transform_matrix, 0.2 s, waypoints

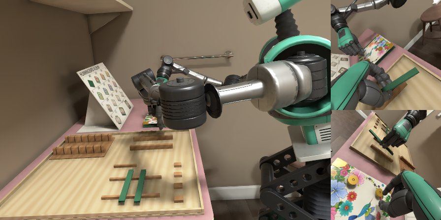R 605 -221 71, 14 8 -99, -2 100 8, 4, tips 15 33 124, 16 61 126, 7 43 74, -10 41 66, -21 39 60. L 519 1 65, 0 -4 -100, -5 100 -4, 9, tips 15 -34 124, 24 -57 125, 6 -58 125, -10 -43 56, -22 -42 51. Base. Camera 183 928 385, 31 -91 -26, -95 -31 -7
right matrix: -0.990 -0.018 0.142 0.605 -0.006 0.997 0.080 -0.221 -0.143 0.078 -0.987 0.071; gripper: 0.004; thumb: 0.015 0.033 0.124; index: 0.016 0.061 0.126; middle: 0.007 0.043 0.074; ring: -0.010 0.041 0.066; little: -0.021 0.039 0.060
left matrix: -0.999 -0.053 0.001 0.519 -0.053 0.998 -0.041 0.001 0.001 -0.041 -0.999 0.065; gripper: 0.009; thumb: 0.015 -0.034 0.124; index: 0.024 -0.057 0.125; middle: 0.006 -0.058 0.125; ring: -0.010 -0.043 0.056; little: -0.022 -0.042 0.051
base: 0.000 0.000 0.000

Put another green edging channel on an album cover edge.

right matrix: -0.990 -0.008 0.138 0.613 0.003 0.996 0.085 -0.225 -0.138 0.085 -0.987 0.069; middle: 0.007 0.043 0.073; little: -0.021 0.040 0.060
left matrix: -0.976 -0.217 0.013 0.531 -0.218 0.975 -0.047 -0.037 -0.003 -0.049 -0.999 0.065; gripper: 0.000; thumb: 0.018 -0.056 0.115; index: 0.022 -0.047 0.122; middle: 0.005 -0.048 0.121; little: -0.021 -0.042 0.051
base: 0.000 0.000 0.001
